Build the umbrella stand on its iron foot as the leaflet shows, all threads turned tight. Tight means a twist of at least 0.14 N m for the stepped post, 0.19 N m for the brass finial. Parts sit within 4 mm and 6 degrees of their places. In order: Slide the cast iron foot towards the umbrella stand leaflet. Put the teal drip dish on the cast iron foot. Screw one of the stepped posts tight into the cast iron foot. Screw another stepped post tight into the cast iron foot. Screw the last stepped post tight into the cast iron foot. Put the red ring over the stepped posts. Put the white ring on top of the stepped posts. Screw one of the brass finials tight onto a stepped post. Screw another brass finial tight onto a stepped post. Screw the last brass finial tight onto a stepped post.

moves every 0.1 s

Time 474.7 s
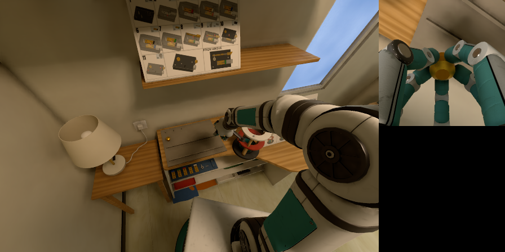C549 R548651374499591541400496506023t500482645i518494646m512516646r488516646l482494646e551530269

R548474485497467481500
R544477487494469483500
R542478489491470486500
R541480491486470489500
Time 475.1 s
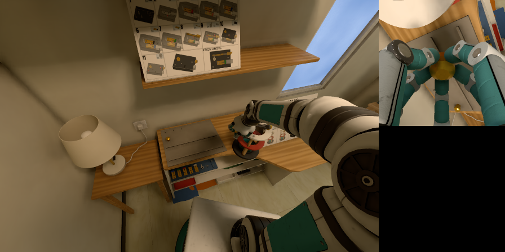C549 R568641368503594535411518458023t500482645i518494646m512516646r488516646l482494646e553528261

R540481493482471492500
R539483494480472495500
R536484494480474498500
R527488496485480500500
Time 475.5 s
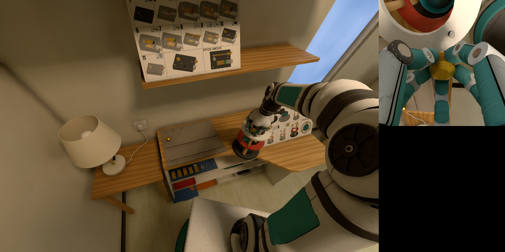C549 R584634365501600509438508422023t500482645i518494646m512516646r488516646l482494646e557530269

R517492497490487500500
R508496497495494500500
Rt500528480l536512470
hold
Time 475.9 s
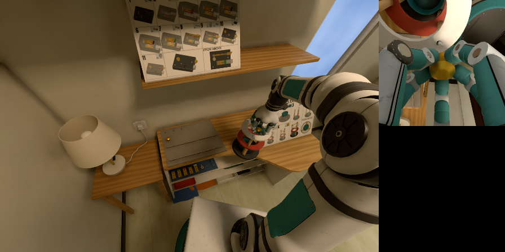C549 R588632363500600500448500414023t500482645i518494646m512516646r488516646l482494646e559531273

R500499500500500499500
hold
hold
R501503499
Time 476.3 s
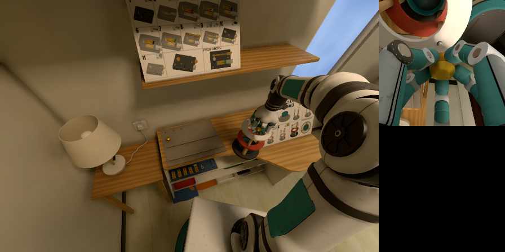C549 R588632364500600500448500414023t500482645i518494646m512516646r488516646l482494646e559531274

R501509500
R501514501
R500516501
R500513500
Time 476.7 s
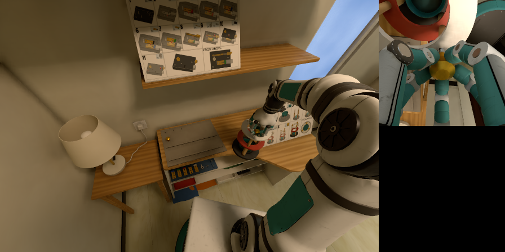C549 R588638365500600500448500414023t500482645i518494646m512516646r488516646l482494646e559532277

R501507499
R501502499
hold
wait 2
R500499498
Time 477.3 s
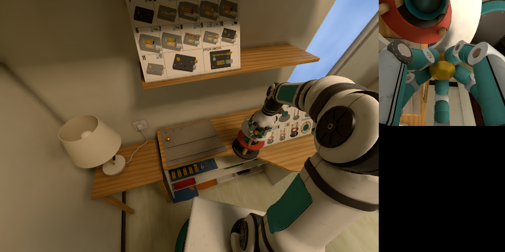C549 R588640365500600500448500414023t500482645i518494646m512516646r488516646l482494646e560532278

R500500498
R500501498
R500502499
R501503499
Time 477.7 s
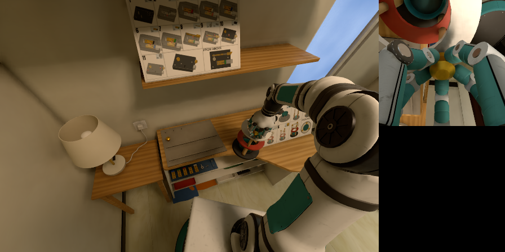C549 R588641365500600500448501414023t500482645i518494646m512516646r488516646l482494646e560532278

R501502499
R500501499
R500501499
hold
Ri462514466m476468468l536511471
hold
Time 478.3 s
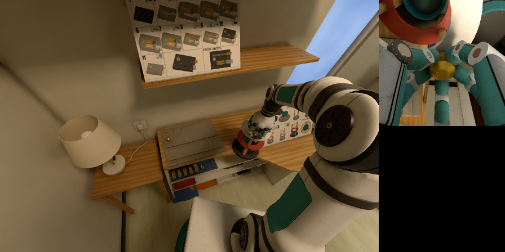C549 R588642365500600500448500414023t500482645i518494646m512516646r488516646l482494646e560532278

R501501499500503501500
R501501499500522501500
R500501499500542500500
R500501499500551500500
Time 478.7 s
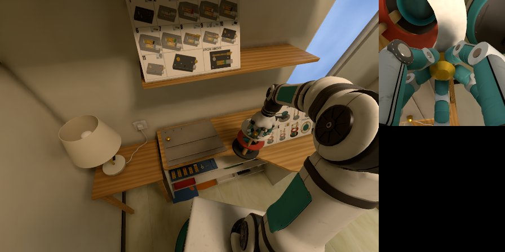C549 R588642365500600500418500442023t500482645i518494646m512516646r488516646l482494646e560532279

R500501499501553500500
R500500499500553500500
R500500499500553500500
R500500500500553500500
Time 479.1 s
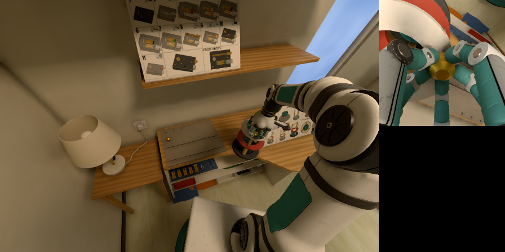C549 R588642364500600500402500518023t500482645i518494646m512516646r488516646l482494646e560532278

R500500500501553500500
R500500500501553500500
R500500500500553500500
R500500500500553500500
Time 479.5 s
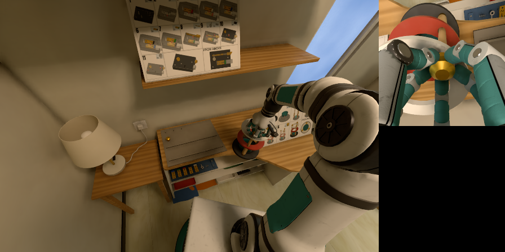C549 R588642364500600500444500583023t500482645i518494646m512516646r488516646l482494646e560532279

R500500500500553500500
R501500500501553500500
R501500500501553500500
R501500501500553501500
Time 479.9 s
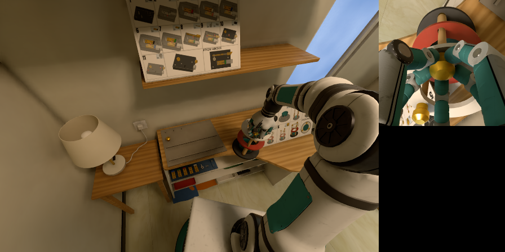C549 R588642364500600500520500598023t500482645i518494646m512516646r488516646l482494646e560532278

R501500501500553501500
R501500500500553500500
R501500500500553500500
R501500500500553500500
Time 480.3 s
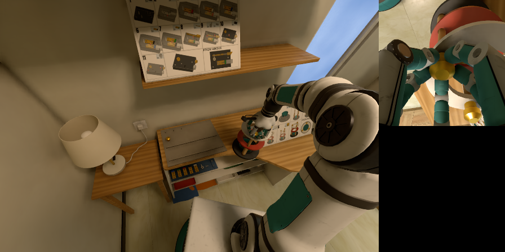C549 R588642364500600500584500555023t500482645i518494646m512516646r488516646l482494646e560532279

R501500500500553500500
R501500500501553500500i462514467r523467467l535512471
R502500500501553500500
R502500500500553500500
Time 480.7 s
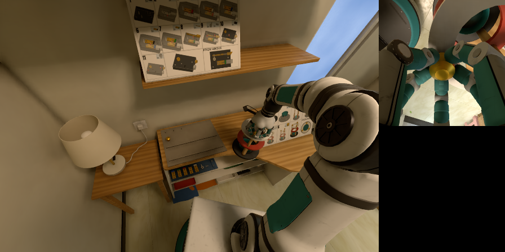C549 R588642365500600500598500479023t500482645i518494646m512516646r488516646l482494646e560532278

R501500500500553500500
R501500499500553500500
R501500499501553500500
R501500499501553500500t500526482i465513471m478471472r522469471l533511475
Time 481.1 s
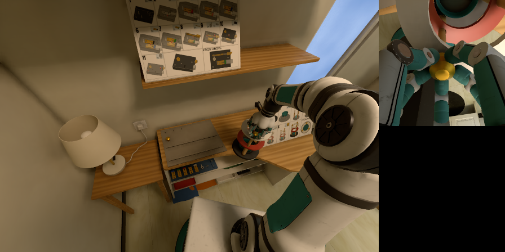C549 R588642365500600500553500415023t500482645i518494646m512516646r488516646l482494646e560532278

R501500499500553501500t500512493i482506490m489485490r511484490l516506491
R501500499500553501500t500499500i499500500m500499500r500499500l501500500
R501500499500539500500i501500500m500501500r499500500l499500500
R500499498
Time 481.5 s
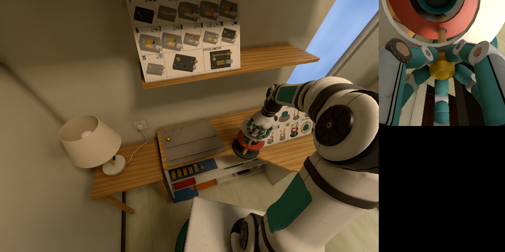C549 R588642365500600500491500400028t500479646i520493647m513518646r486518647l479494647e560532279

R500499498500490500500t500500499i500500499m500500499r500500499l500500499
R500499498500465500500t500499499i501500499m500501499r499501499l499499499
R500499498501451500500t500495499i505498499m503504499r497504499l495498499
R500499498501448500500t500491500i509497499m505507500r496507500l492497500
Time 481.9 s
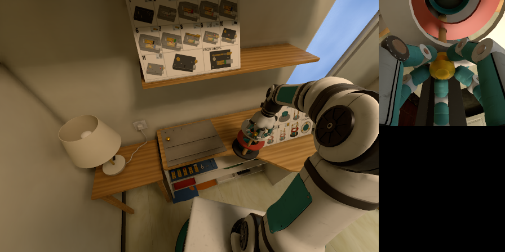C549 R588642364500600500543500410033t500476645i523492646m514520645r485520646l477492645e560532278

R501499499500448500500t500492501i508498500m504505501l493498501
R501499499500447500500t500496501i504499501r498503501l496499501
R500500499500447500500t500499501
R500499499500447500500
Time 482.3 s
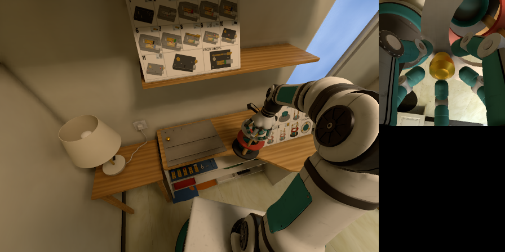C549 R588642364500600500595500468044t500470646i529491647m517524646r482524647l472491646e560532278

R501499499500447500500
R501499499500448500500
R501499498500448500500
R500499498501447500500
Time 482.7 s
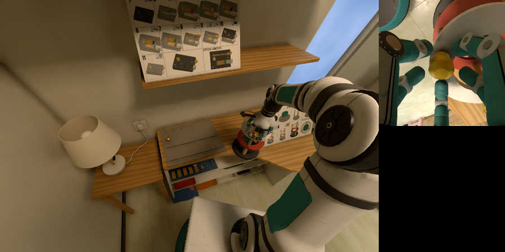C549 R588642364500600500589500545044t500470646i529491647m517524646r482524647l472491646e560532278

R500499499501447500500
R500499499500448500500
R501500499500448500500
R501500499500447500500
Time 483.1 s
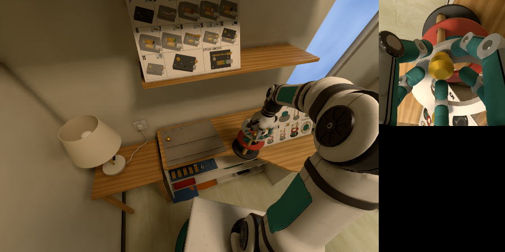C549 R588642364500600500530500595044t500470646i529491647m517524646r482524647l472491646e560532278

R501499499500447499500
R500499499500448499500
R500499498500448500500
R500499498500447500500
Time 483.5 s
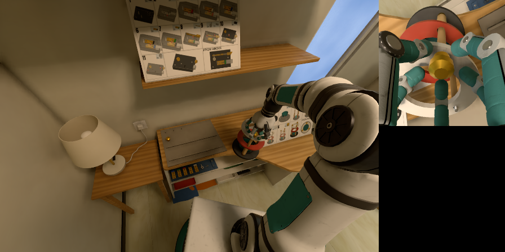C549 R588642364500600500453500588044t500470646i529491647m517524646r482524647l472491646e560532278

R501499499500447500500
R501499499500448500500
R500499499500448500500
R500499498500447500500
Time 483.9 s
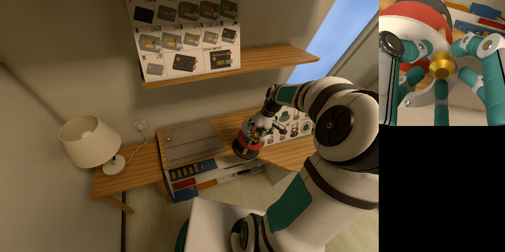C549 R588642364500600500404500529044t500470646i529491647m517524646r482524647l472491646e560532278

R500499498500447500500
R501499499501448500500t500503500i497501500m499498500r503497500l502501500
R501499499501448500500t500505500i495501500m498496500r504496500l504501500
R501499498500447500500i495501500m497496500r504496500l504501500
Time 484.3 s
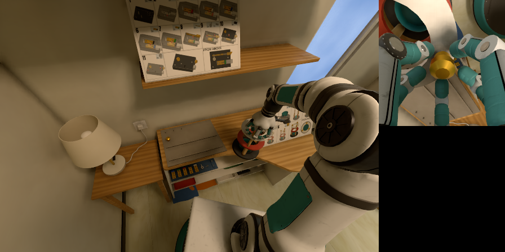C549 R588642364500600500412500452038t500474646i525492647m516522646r484522647l474492646e560532278

R500499498500447499500t500505500i495502500m497496500r503495500l504501500
R500499499500454500500t500505500i495502500m497496500r503495500l504501500
R500499499500474500500i495502500m497496500r503495500l504502500
Rt500505500i494502500m497496500r504495500l504502500
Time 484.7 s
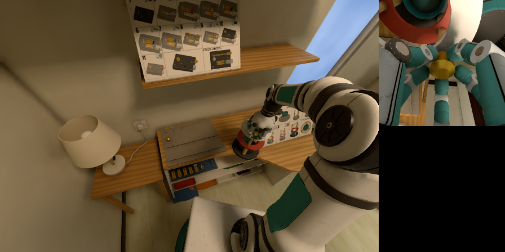C549 R588642364500600500449500414028t500478647i521494647m513518647r487517648l478493647e560532278

R500499499501499500500t500499500i499500499m499498500r501499499l505502500
Rt500499500m500500499l505501500
R501500499t500509496i486504493m493490494r509488493l510503495
R501500499500507500500t500521489i470509482m483477483r518476482l525508483
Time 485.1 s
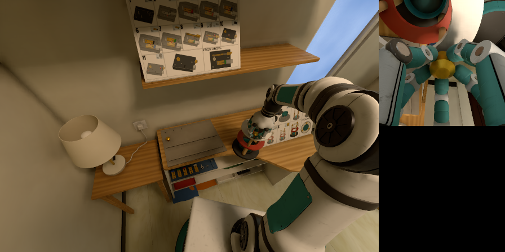C549 R588642364500600500448500414025t500479646i520494647m512517646r488516647l481494647e560532278

R501499499500527500500t500523486i467510478m481474479r520473478l529509478
R501499499500544500500
R501499499500551500500t500523486i467511476m481474478r521472476l529509478
R500499498500553500500t500527482i462512470m478470472r523468469l534510472
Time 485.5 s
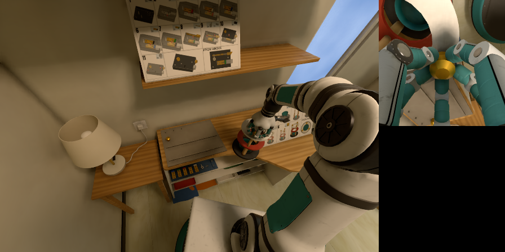C549 R588642364500600500407500463023t500481646i519494647m512516646r489515647l482495646e560532278

R500499498500553500500t500529480i459513466m476467468r525465465l537511469
R500498498500553501500
R500498499501553501500m476468468
R500498499500552500500i460514466
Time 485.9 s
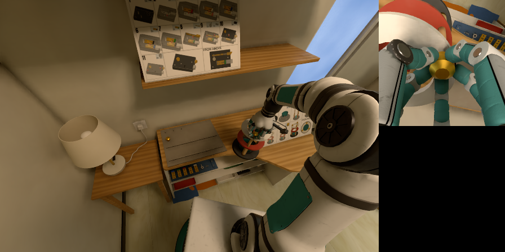C549 R588642364500600500409500541023t500481646i519494647m512516646r489515646l482494646e560532278

R500498499500552500500
R500498499500553500500
R500498499500553500500
R500498499500553500500
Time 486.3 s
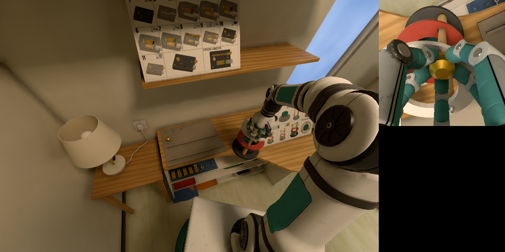C549 R588642364500600500465500594023t500481646i519494646m512516646r489515646l482494646e560532278

R500498499501553500500
R500498499501552500500
R500498499501552501500
R500498499500553501500
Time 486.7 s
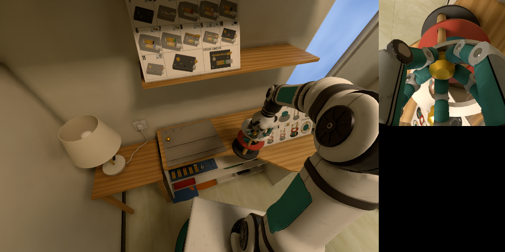C549 R588642364500600500542500591023t500481646i519494647m512516646r489515646l482494646e560532278

R500498499500553500500
R500498499500553500500
R500498499500553500500
R500498499500553500500
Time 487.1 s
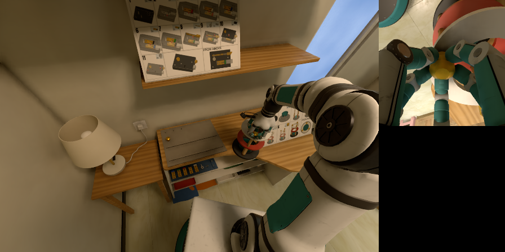C549 R588642364500600500594500533023t500481646i519494646m512516646r489515646l482494646e560532278

R500498499501552500500
R500498499501552500500
R500498499500553500500
R500498500500553500500i460514465m475469468l536511470
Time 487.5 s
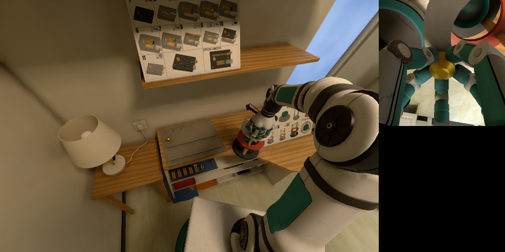C549 R588642364500600500590500456023t500481646i519494646m512516646r489515646l482494646e560532278

R501498499500553500500
R501498499500553500500
R500498499500552500500t500524484i466512474m480473476r521470473l531509477
R500498499501552500500t500510495i485505492m491489493r509487492l513504493
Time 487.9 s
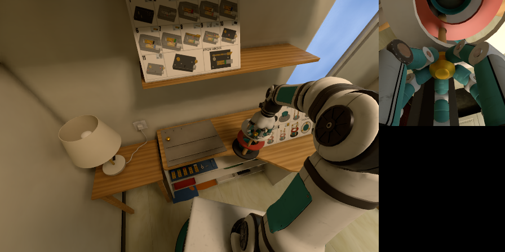C549 R588642364500600500532500405023t500480646i519494647m512516646r488515647l482494646e560532278

R501498499501551500500t500499500i499500500m499500500r500500501l500500501
R501498499500535500500i501500500m500501500r500501500l499500500
R500499499r500500499
R500500499500485500500t500500499i500500499m500500499r500500499l500500499
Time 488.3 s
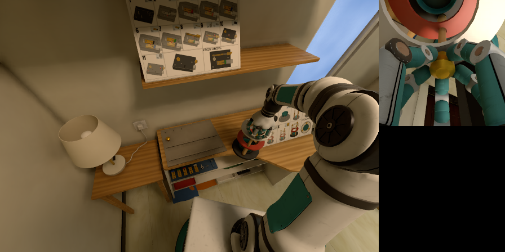C549 R588642364500600500494500400028t500479646i521493647m513518647r487518647l479494647e560532278

R501500499500461500500t500498499i502500499m501501499r499501499l499499499
R501500498500449500500t500493500i506498499m504504499r496505499l494498499
R500499498500447500500t500491501i508497500m506507500r495508499l491497500
R500499499500448500500t500494500i506498500m504505500l493497500
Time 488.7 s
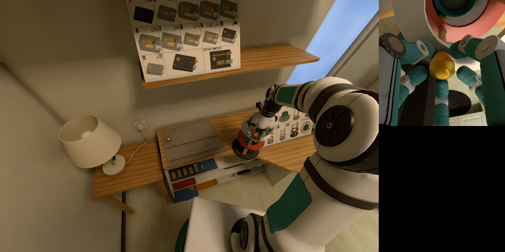C549 R588642364500600500564500423041t500471646i527492646m517523646r483523646l473492646e560532278

R501499499500448500500t500498500r498503500
R501499499500447500500l499500500
R500499498500447500500
R500499498500448500500
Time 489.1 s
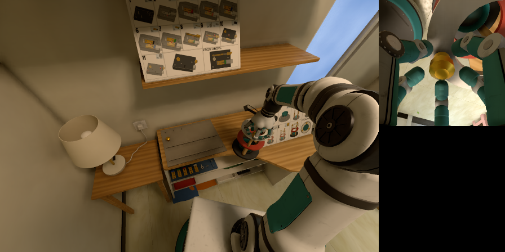C549 R588642364500600500600500491044t500470646i529491646m518524646r482524646l471491646e560532278

R501499499500448500500
R501499499500447500500m500500501
R500500499500447500500
R500499498500448500500
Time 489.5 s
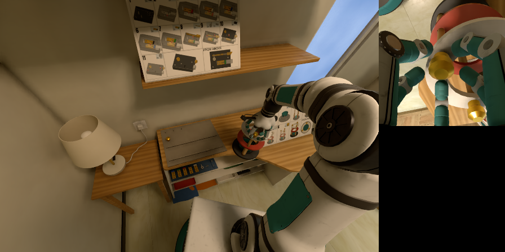C549 R588642364500600500576500565044t500470646i529491646m518525647r482524646l471491646e560532278

R501499498500448500500
R501499499500448500500
R500499499500447500500
R500499499500447500500
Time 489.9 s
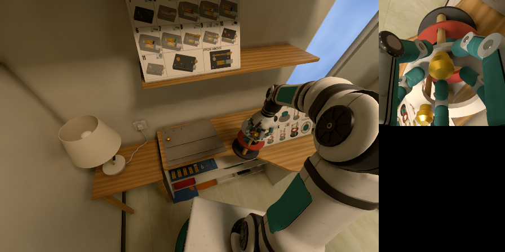C549 R588642364500600500507500600044t500470646i529491646m518524647r482524646l471491646e560532278

R500499499500448500500
R501499499500448500500
R501499498500447500500
R501499498500447500500
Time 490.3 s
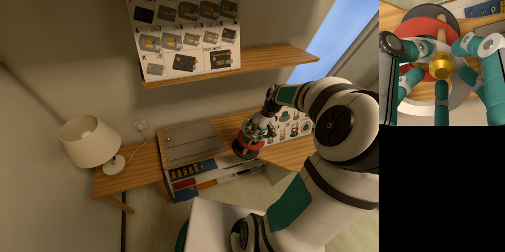C549 R588642364500600500434500575044t500470646i529491646m518524647r482524646l471491646e560532278

R500499499500448500500
R500499499501448499500
R500499499501448499500
R500499498500447500500r500501500l499499500
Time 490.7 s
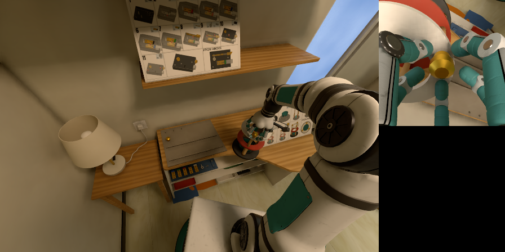C549 R588642364500600500400500505044t500470646i529491646m518524647r482524646l471491646e560532278

R501500499500447500500t500503500i497501500m497496499r502498500l503500500
R501500499500448500500t500504500i496501500m497496499r503497500l504501500
R501499498500448500500t500504500i496501500m497496500
R500499498500447500500t500504500i495501500m497497500r502496500l504501500
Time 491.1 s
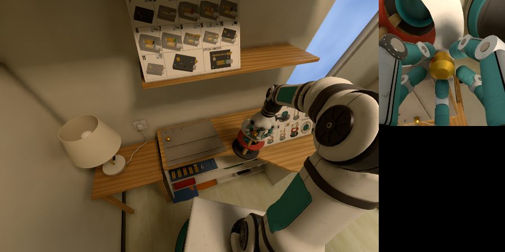C549 R588642364500600500426500432036t500474646i525492646m515521646r484522646l474492646e560532278

R500499499500457500500t500504500i496501500m498497500r502496500l504501500
R500499499500479500500t500504500i495501500m497496500r502496500
R501499499501495500500t500504500i495501500m498496500r503496500l504502500
Rt500504500i495502500m499498500l504502500
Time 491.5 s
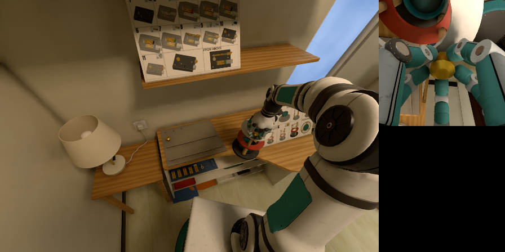C549 R588642364500600500449500414028t500479647i521493647m513518647r487518647l479493646e560532278

R500499499500500500500t500499500i500500499m500500499r503496500l504502500
Rt500501499i498501499m499498499r501499499l501500500
Rt500512494i483505491m490486491r509488491l514504492
R501499498t500521488i471509481m482475482r516478482l525508483
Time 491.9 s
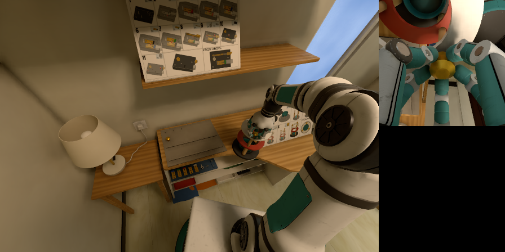C549 R588642364500600500449500414025t500480646i520493647m512517646r488516646l481494646e560532278

Rt500522487i469510478m481474479r518476480l527509480
Ri470510479m482475480r518477481l527509481
R501498498l526508482
Rm483475480
hold
Rt500524485i467511475m481472476r520475477l530510478
R500498498500502500500t500527482i463513470m479468471r523471472l534511473
R500498498500520500500t500529480i461513467m478467468r524470469l536511470
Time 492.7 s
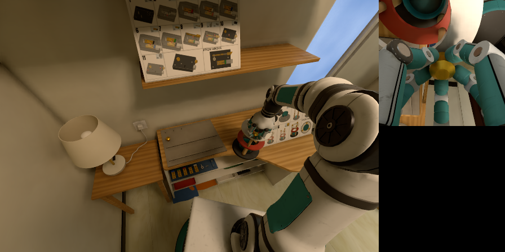C549 R588642364500600500448500415023t500481646i519494646m511517646r488515645l482494645e560532278

R501498498500541500500r524470470
R501498498500551500500l535511471
R501498498500553501500
R500498498501553501500
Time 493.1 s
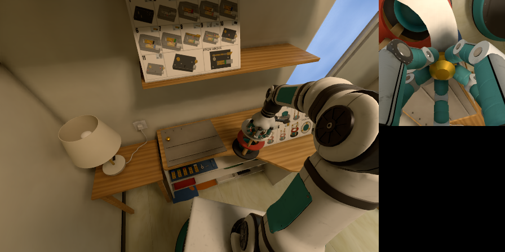C549 R588642364500600500406500467023t500481646i519494646m511517646r488515645l482494645e560532278

R500498498500553500500
R500498498500554500500
R500498498500554500500
R500498498500553500500
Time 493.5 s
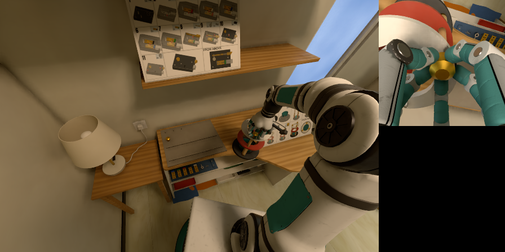C549 R588643364500600500410500544023t500481646i519494646m511517646r488515645l482494645e560532278

R500498498500553501500
R500498498500553501500
R500498498500553500500
R500498499500554500500i462513468m479466468
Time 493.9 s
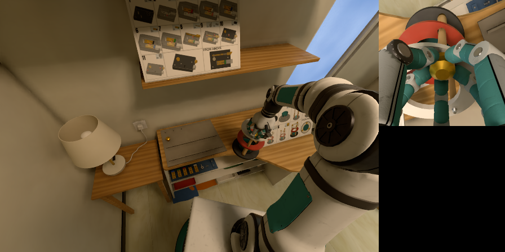C549 R588643364500600500468500595023t500481646i519494646m511517646r488515645l482494645e560532278

R500498499500554500500
R500498499500553500500
R500498499501552500500
R500498499501552500500
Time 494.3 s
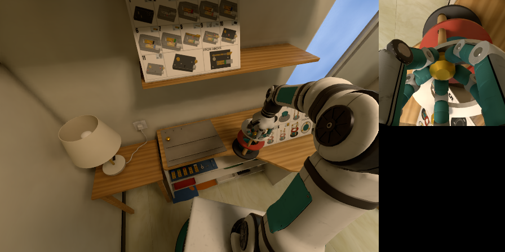C549 R588643364500600500546500589023t500481646i519494646m512517646r488515645l482494645e560532278

R500497499500553500500
R500497499500553500500
R500497499500553500500
R501497499500553500500
